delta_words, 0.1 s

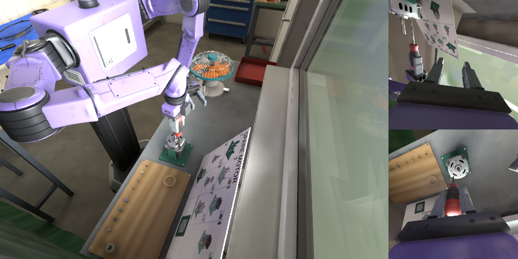R -55 530 472, 0 100 0, 47 0 88, 30. L 23 581 642, 43 6 -90, 90 1 44, 46. Base. Camera 755, 1 76 65, 100 -1 0

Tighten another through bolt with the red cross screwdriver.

R up 2 ccw 7 close 30 L right 0 B500500500
